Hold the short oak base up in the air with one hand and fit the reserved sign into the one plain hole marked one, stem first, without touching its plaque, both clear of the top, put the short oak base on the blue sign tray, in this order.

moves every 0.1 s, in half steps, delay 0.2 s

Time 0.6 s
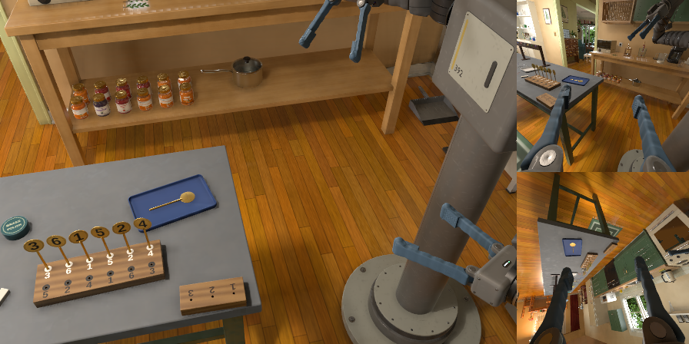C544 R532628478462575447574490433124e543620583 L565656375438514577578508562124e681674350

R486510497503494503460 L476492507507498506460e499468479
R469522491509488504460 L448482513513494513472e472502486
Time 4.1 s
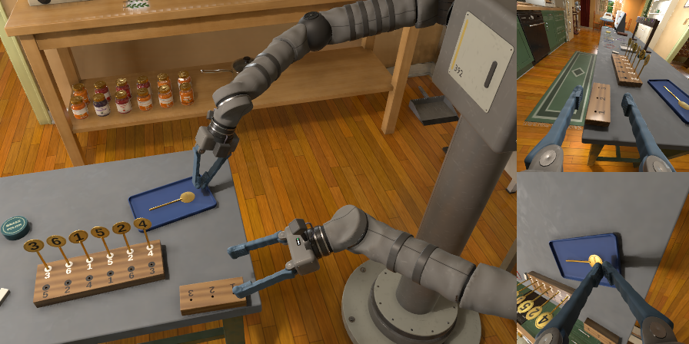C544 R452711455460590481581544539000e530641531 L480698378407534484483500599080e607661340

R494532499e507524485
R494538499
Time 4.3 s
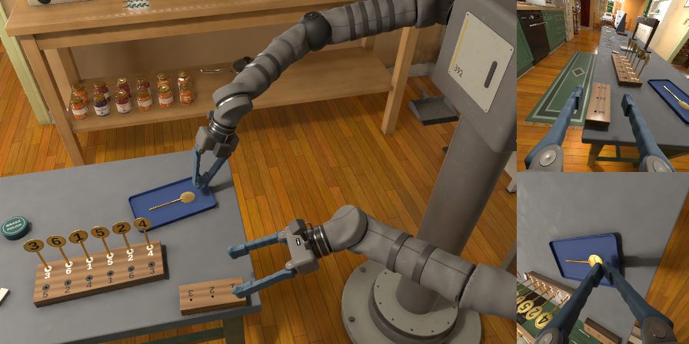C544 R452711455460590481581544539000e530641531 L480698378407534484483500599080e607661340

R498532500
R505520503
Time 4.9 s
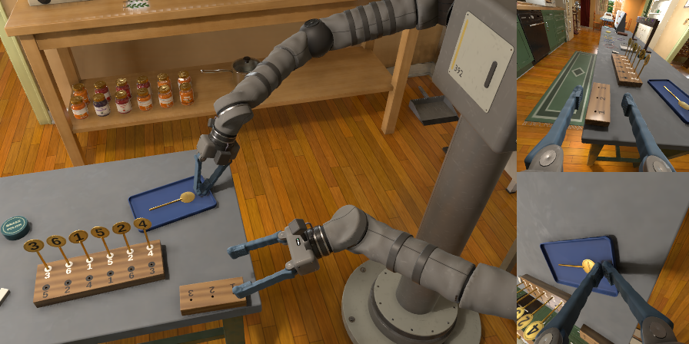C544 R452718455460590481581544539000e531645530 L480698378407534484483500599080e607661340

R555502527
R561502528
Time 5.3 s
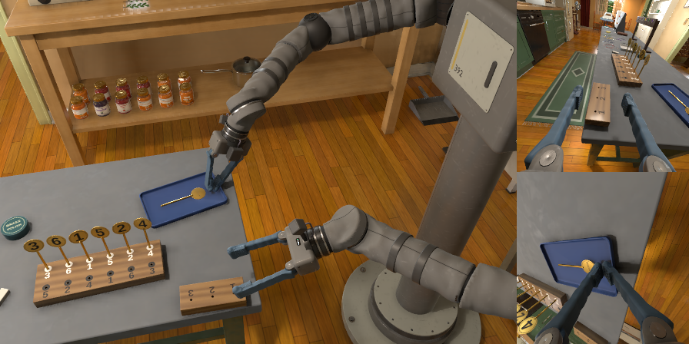C544 R460718459460590481581545539000e531645539 L480698378407534484483500599080e607661340

R555502527
R544502522
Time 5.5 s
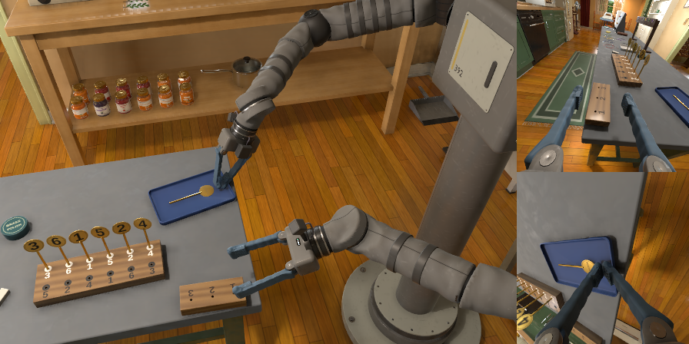C544 R466718462460590481581545539000e532645545 L480698378407534484483500599080e607661340

R535500516
R521488509
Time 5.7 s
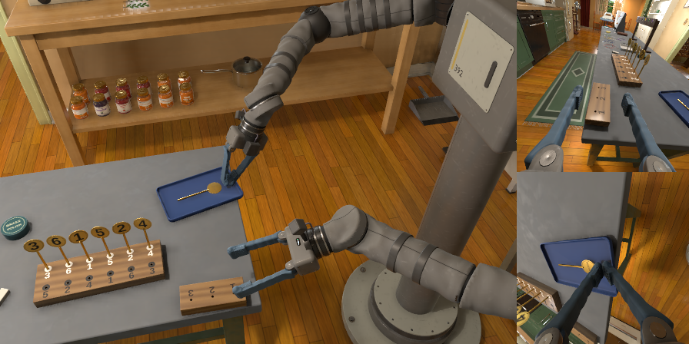C544 R469718464460589481581545538000e533645550 L480698378407534484483500599080e607661340

R505472503
R481462492
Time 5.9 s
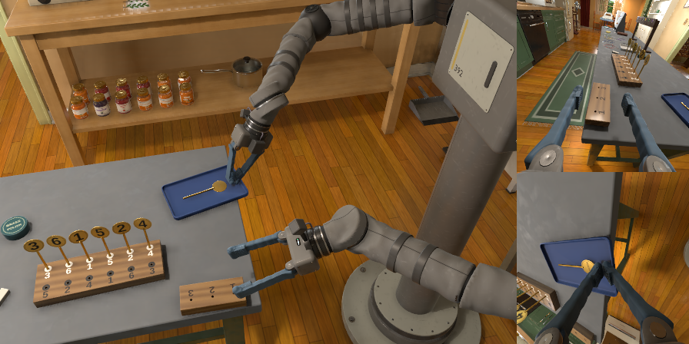C544 R473718465460590481581545539000e533645553 L480698378407534484483500599080e607661340

R459464481
R430472466500500502500
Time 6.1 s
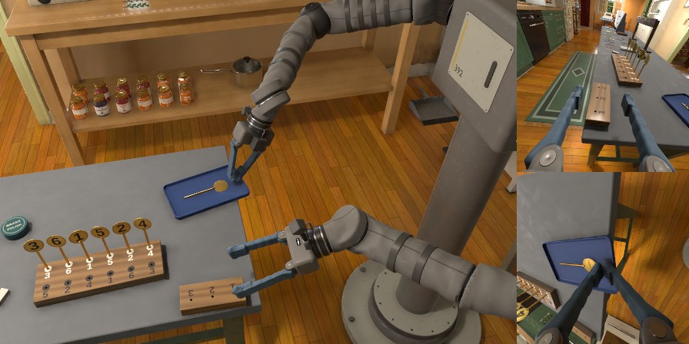C544 R474715466460590481581544539000e533644554 L480698378407534484483500599080e607661340

R409478457499500504500
R394486450496500507500
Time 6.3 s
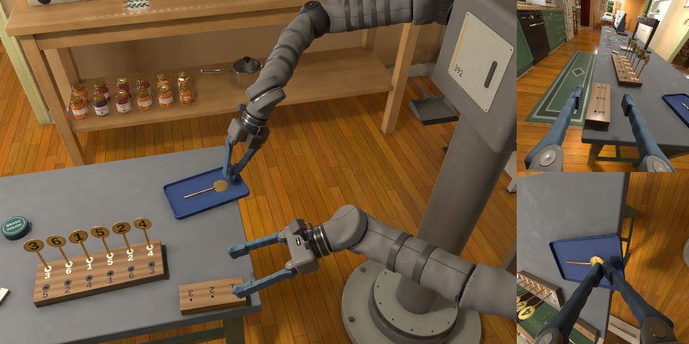C544 R470712464460590481581544539000e532642552 L480698378407534484483500599080e607661340

R389492446496500509500
R393502449496500509500
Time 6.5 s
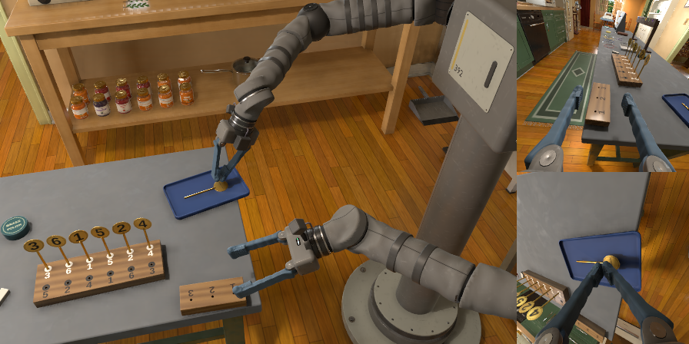C544 R462711460459589481581545538000e531641545 L480698378407534484483500599080e607661340

R404510454496500507500
R424516464
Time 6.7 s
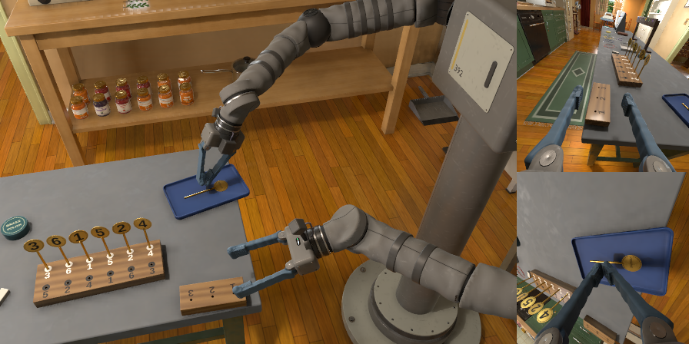C544 R452710455458588480580547538000e530641537 L480698378407534484483500599080e607661340

R446520476
R470516487
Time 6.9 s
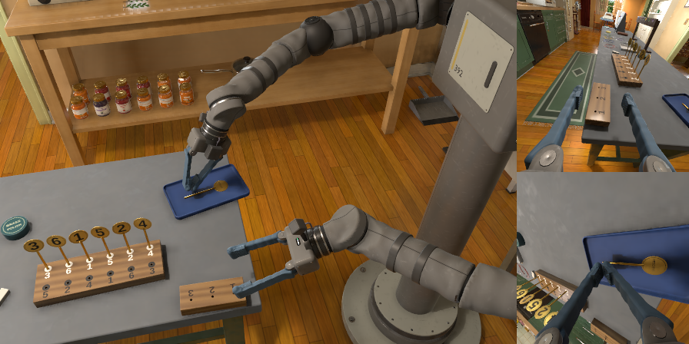C544 R444711451457588479579548538000e531642526 L480698378407534484483500599080e607661340

hold
hold
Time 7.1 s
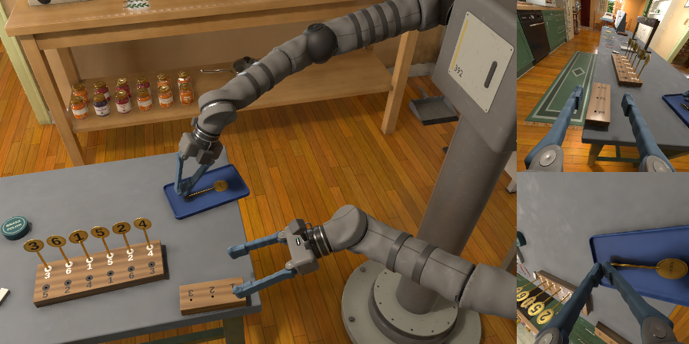C544 R439713449456587478579549537000e532642517 L480698378407534484483500599080e607661340

R498500500
hold
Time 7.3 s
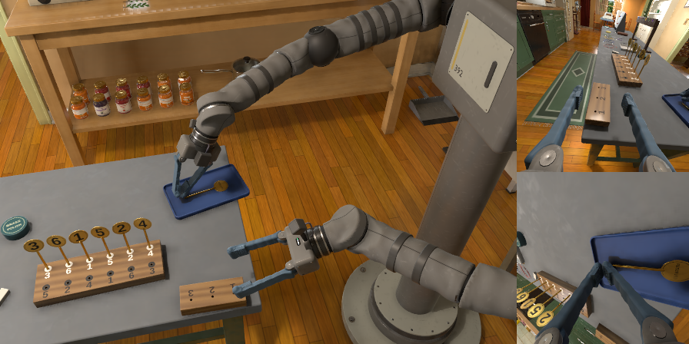C544 R439713449456587478579549537000e533643514 L480698378407534484483500599080e607661340

hold
R500512502
R501522504
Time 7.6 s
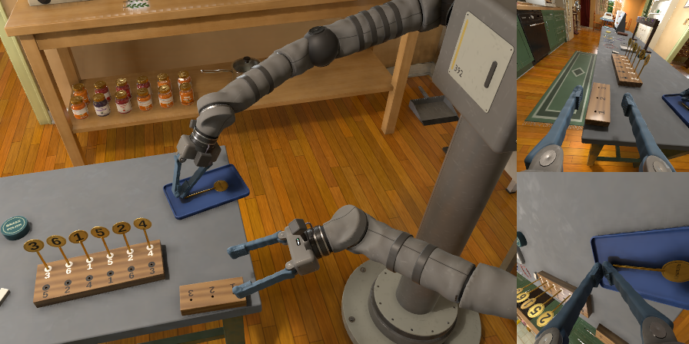C544 R438713449455587478578550537000e533643513 L480698378407534484483500599080e607661340

R501524504
R500514502
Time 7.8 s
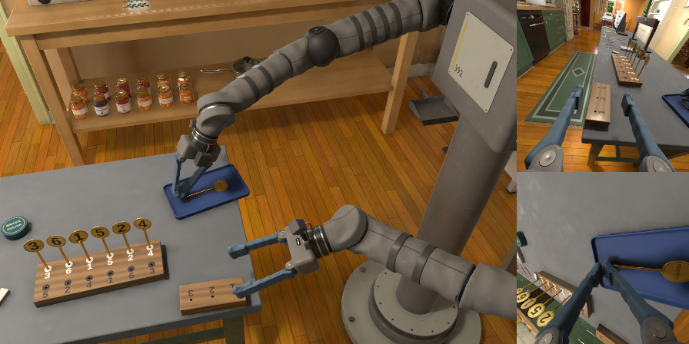C544 R438714449455587478578550537000e533643513 L480698378407534484483500599080e607661340

R500506502
hold
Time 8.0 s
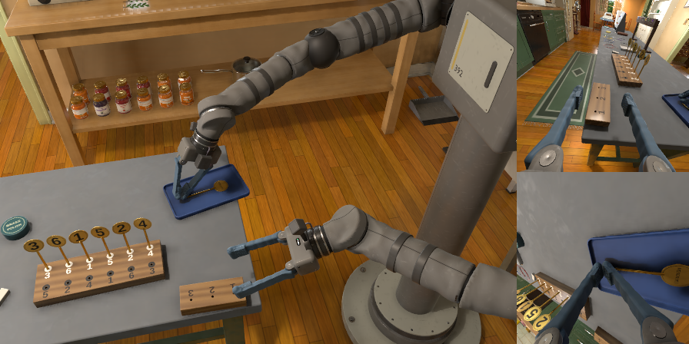C544 R439716450455587478578550537000e533644513 L480698378407534484483500599080e607661340

hold
hold
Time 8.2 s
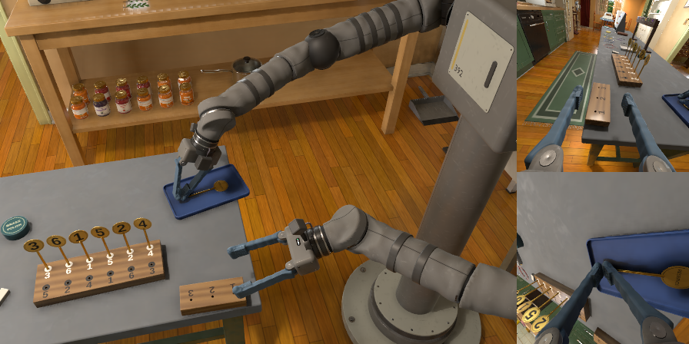C544 R439717449455587478578550537000e533644513 L480698378407534484483500599080e607661340

hold
R500502500
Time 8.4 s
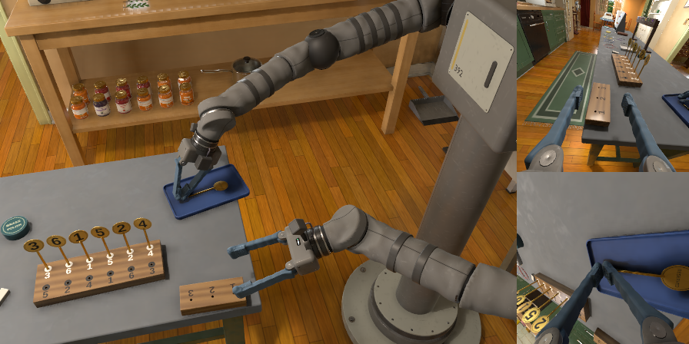C544 R438717450455587478578550537000e533644513 L480698378407534484483500599080e607661340

R500502498502502502500
R500504498
hold
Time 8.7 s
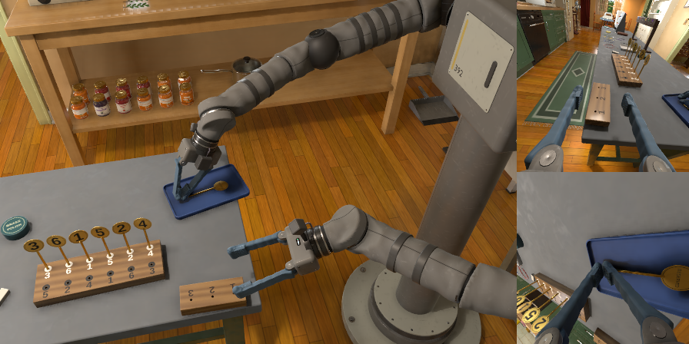C544 R439717450455587478578550537000e533644513 L480698378407534484483500599080e607661340

R503504503
R511504507
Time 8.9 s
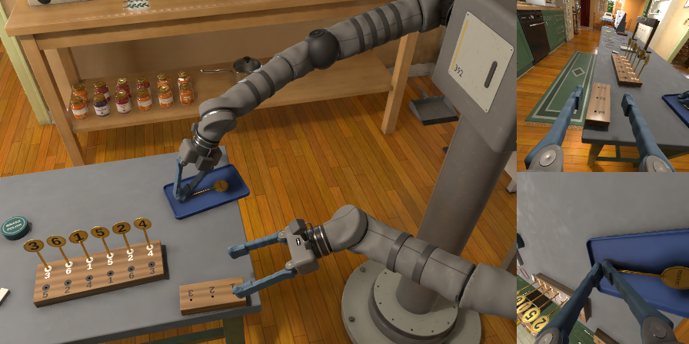C544 R439717450454587479578550537000e533644513 L480698378407534484483500599080e607661340

R520504511
R528504512
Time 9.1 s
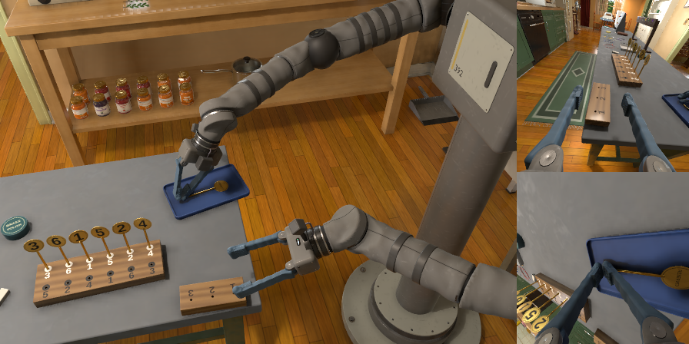C544 R439717450454586479578550537000e533645514 L480698378407534484483500599080e607661340

R533504516
R537504517
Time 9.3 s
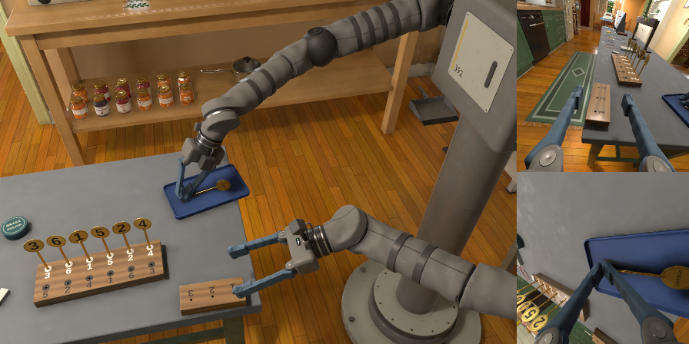C544 R441717451454586479578550537000e533645517 L480698378407534484483500599080e607661340

R531504515
R521504509
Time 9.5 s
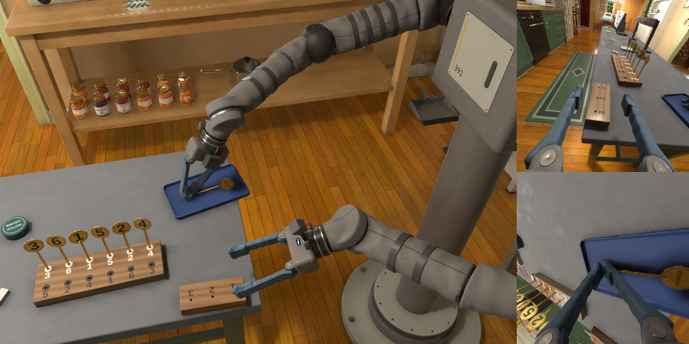C544 R443717452454586479578551537000e532645522 L480698378407534484483500599080e607661340

R509504504
hold
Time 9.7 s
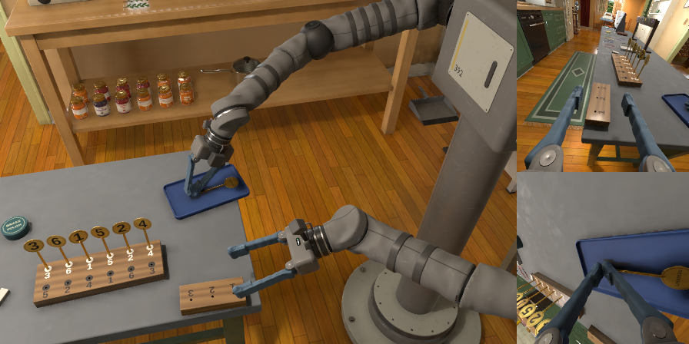C544 R446717453454586479578551537000e531645527 L480698378407534484483500599080e607661340

hold
hold
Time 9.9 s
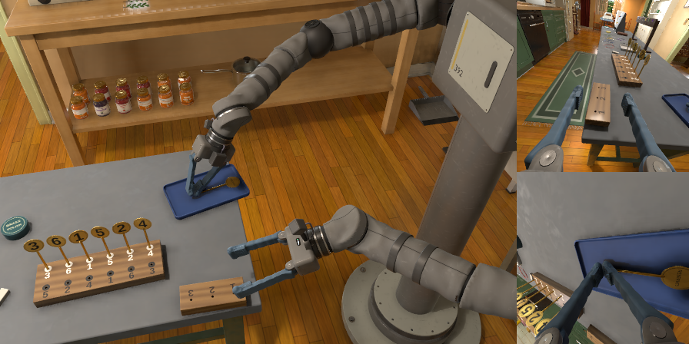C544 R447717453454586479578551537000e531645528 L480698378407534484483500599080e607661340

R502506498
R500508498
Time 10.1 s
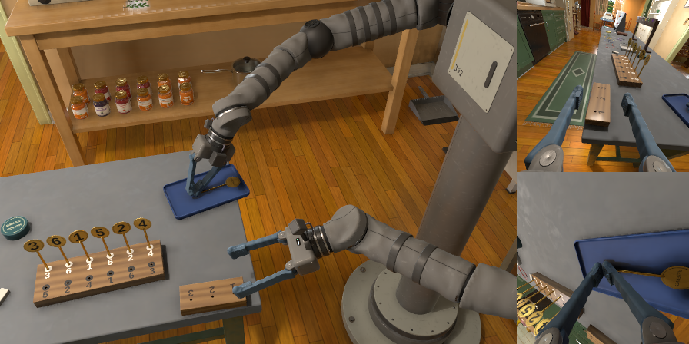C544 R447717453454586479578551537000e531645528 L480698378407534484483500599080e607661340

R501508496
R501510494
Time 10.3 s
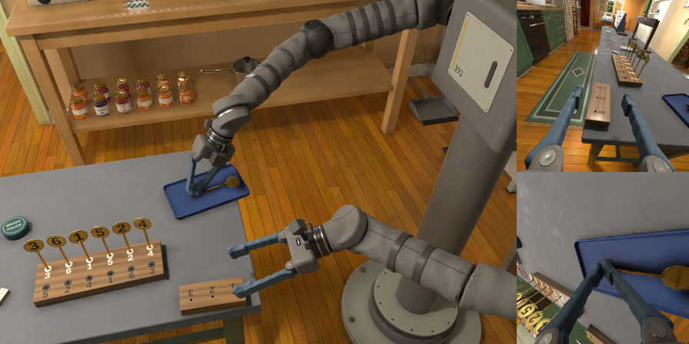C544 R447717453454586479578550537000e531645528 L480698378407534484483500599080e607661340

R502510490
R505510489
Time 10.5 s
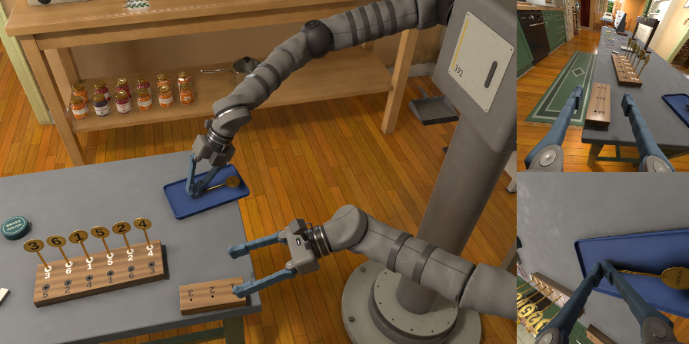C544 R447717453454586479578550537000e531645528 L480698378407534484483500599080e607661340

R505510487
R507512487
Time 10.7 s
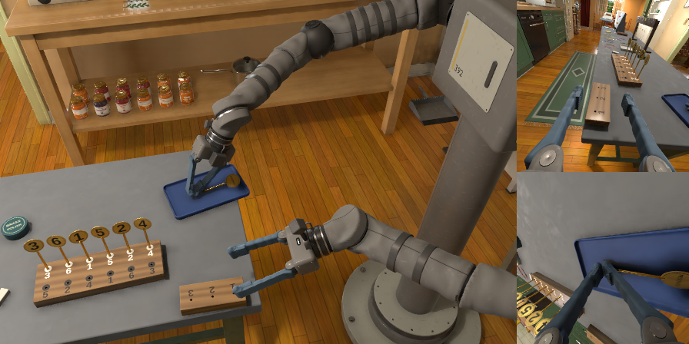C544 R447717453454586479578550537000e531645528 L480697378407534484483500599080e607661340

R508510490
R513510497
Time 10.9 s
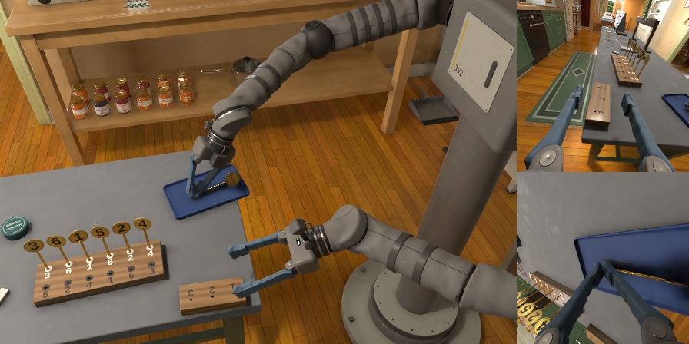C544 R447717452454586479578550537000e531645527 L480697378407534484483500599080e607661340

R516510504
R517510506
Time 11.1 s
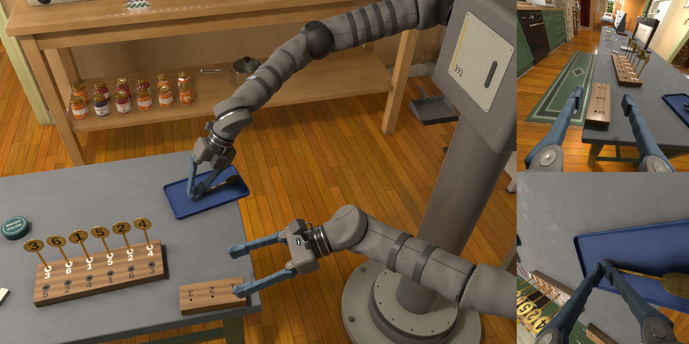C544 R448717451454586479578551537000e531645526 L480698378407534484483500599080e607661340

R511510507
hold
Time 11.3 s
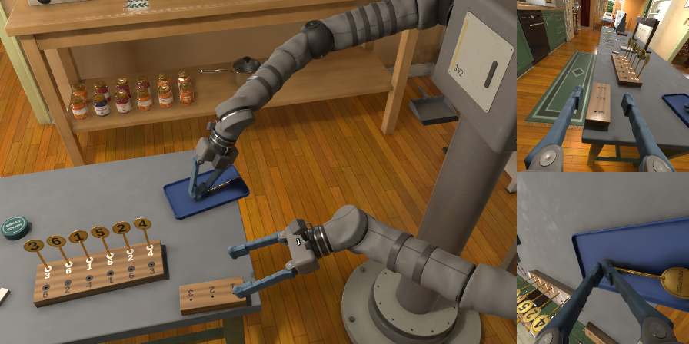C544 R449717451454586479578551537000e531645527 L480698378407534484483500599080e607661340

hold
hold
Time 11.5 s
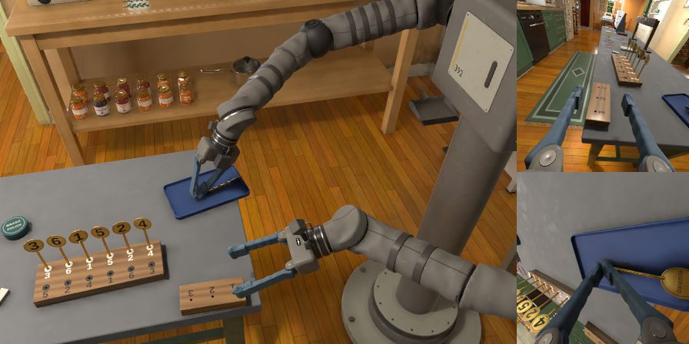C544 R450717451454586479578551537000e531645529 L480698378407534484483500599080e607661340

hold
R506510499
R507508497
R510508494
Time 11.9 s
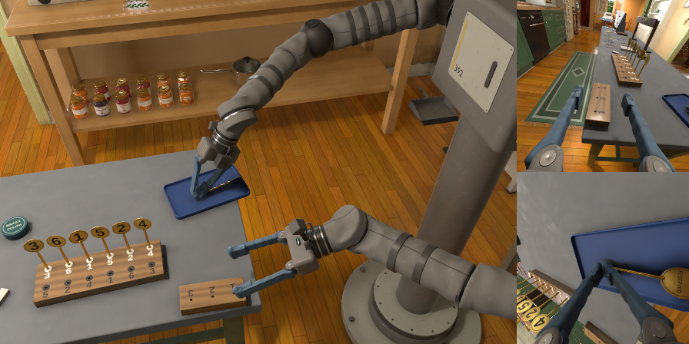C544 R450717451454586479578551537000e531645529 L480698378407534484483500599080e607661340

R510508494
R515506497
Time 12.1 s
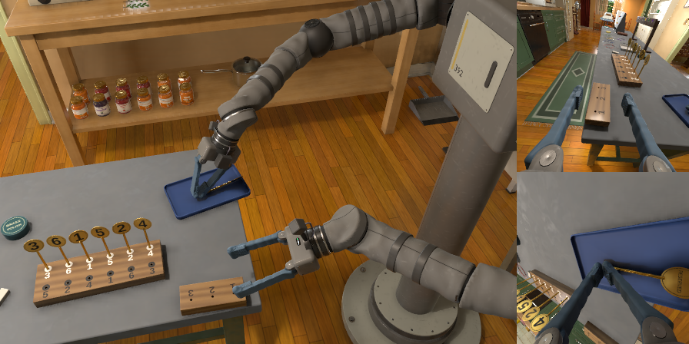C544 R450717451454586479578551537000e531645529 L480698378407534484483500599080e607661340

R518506504
R523506509
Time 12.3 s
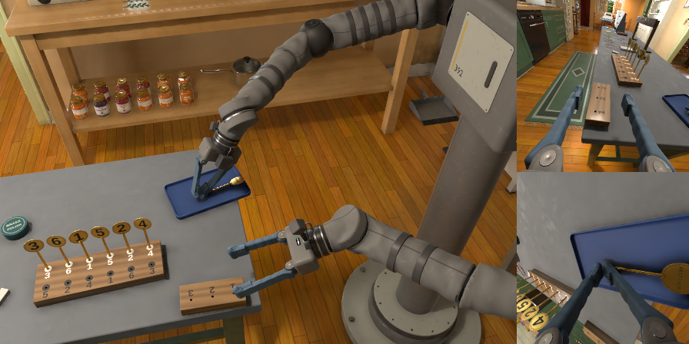C544 R451717451454586479578551537000e531645529 L480698378407534484483500599080e607661340

R524502512
R521486509
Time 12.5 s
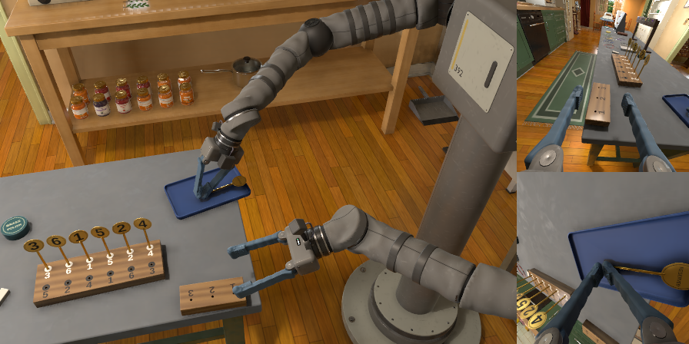C544 R452717451454586479578551537000e531645530 L480698378407534484483500599080e607661340

R511474507
R502472500
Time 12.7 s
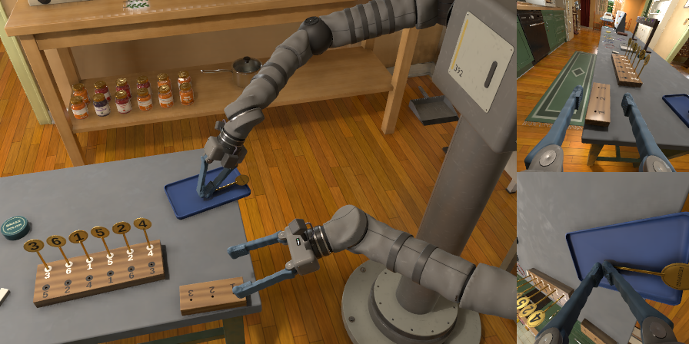C544 R455717452454586479578551537000e531645533 L480698378407534484483500599080e607661340

hold
hold
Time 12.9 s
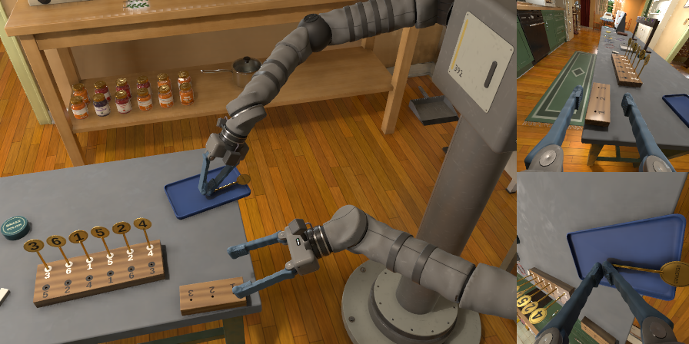C544 R455714453454586479578551537000e531644535 L480698378407534484483500599080e607661340

hold
R503498503493512496518 L496504499500500500494
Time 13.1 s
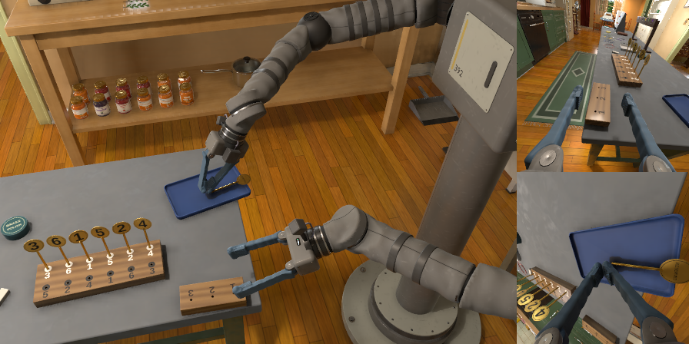C544 R455713452454586479578550537000e531643535 L480698378407534484483500599080e607661340

R509498506485526493500 L490510498
R514500509476546488500 L484516496
R518500510469560485500 L478522497
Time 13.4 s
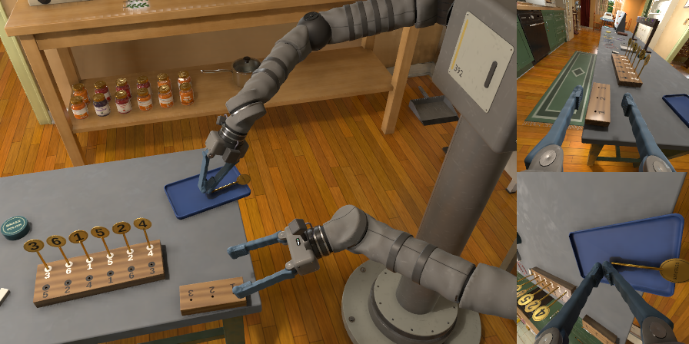C544 R455713452454586479579550535000e531643535 L479698378407534484483500599080e607661340

R522502513465568484500 L474530496
R522500513463570483500 L471534493
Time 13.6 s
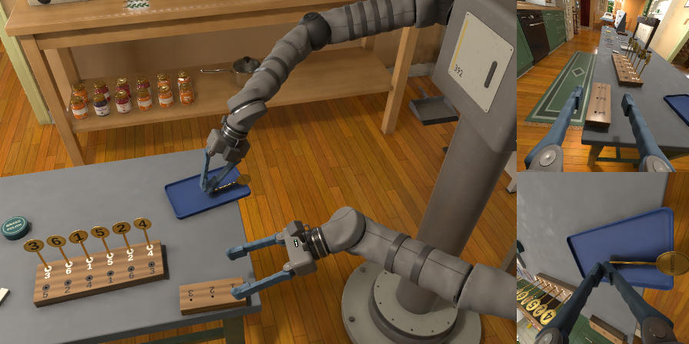C544 R457713453454587479584550523000e531644536 L478699378407534484483500599080e606661341

R524502513463572483500 L472538496
R524500513461572483500e506514526 L475536494
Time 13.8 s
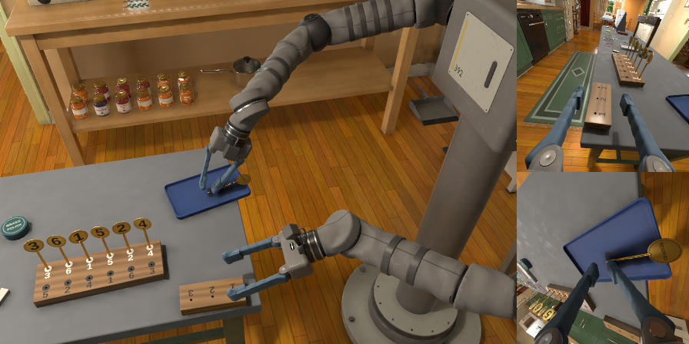C544 R458713454455587479588547506017e531646538 L477700377407534484483500599074e605662342

R524500513461572481500e505502526 L482534496
R521498515461572481500e503498525 L488530497
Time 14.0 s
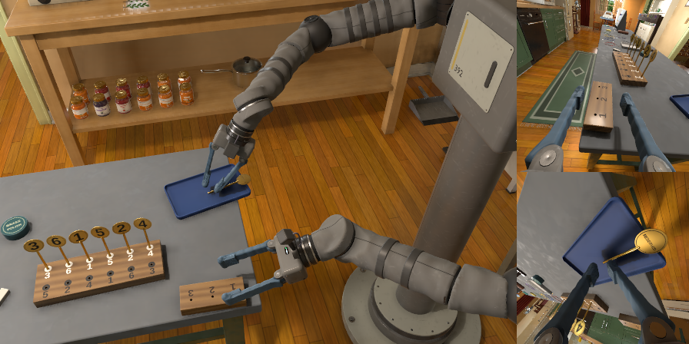C544 R460713456455587479588540476018e532648541 L473704377407534484483500599074e603664344

R524500514463572481500e503498523 L494526499
R524500512463570481500e503502521 L496524501
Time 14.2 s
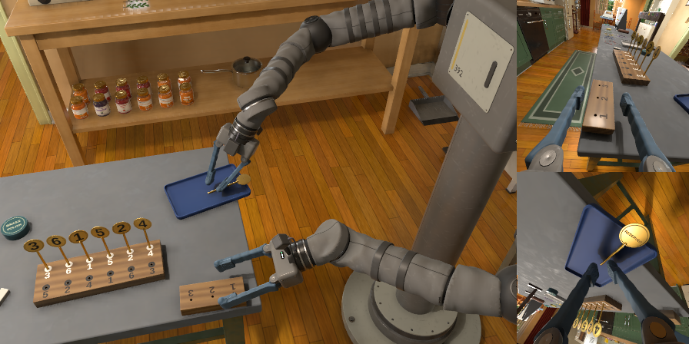C544 R463713457454586479582532453018e533649543 L471708376407534484483500599074e602665346

R520504513467564484500e506508520 L498520500
R516508510472554488500e505508515 L500520500
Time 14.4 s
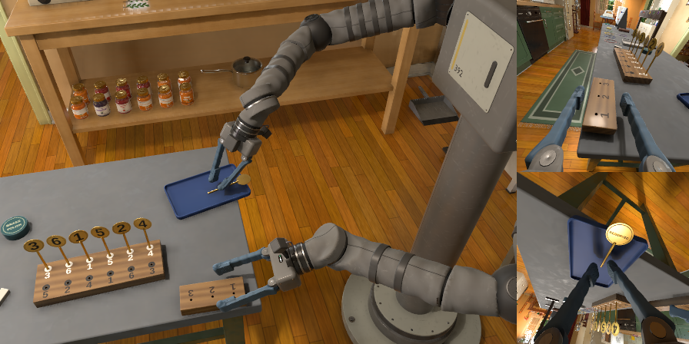C544 R465713458455587479571521433018e533649545 L471710376407534484483500599074e601666347

R513516507481536492500e504504509 L500518500
R507520504489520495500e501500504 L500516500
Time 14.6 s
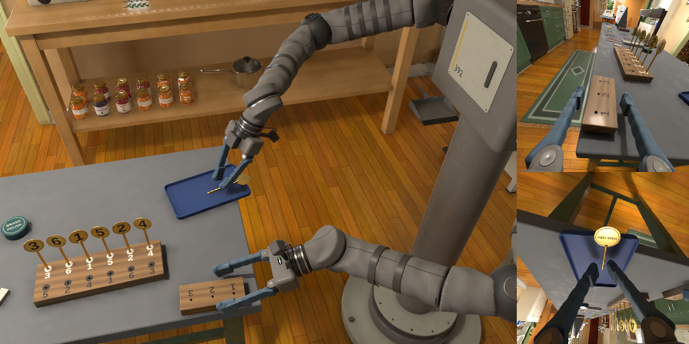C544 R466713459455587478557509418018e533649547 L470712376407534484483500599074e601667347

R502520500497508497500e500502500 L500510500
R500516500 L500508500
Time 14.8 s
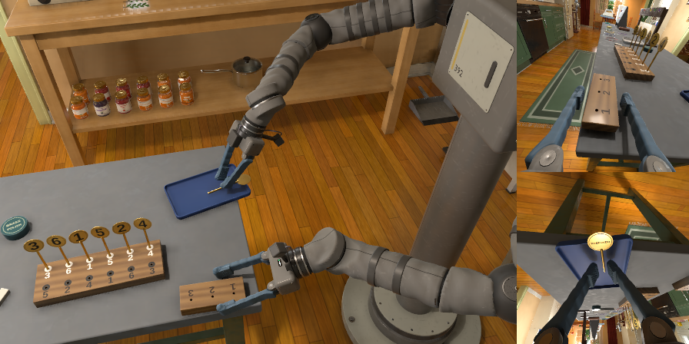C544 R467714460455586479547503412018e534650548 L471713376407534484483500599074e601668348

hold
hold
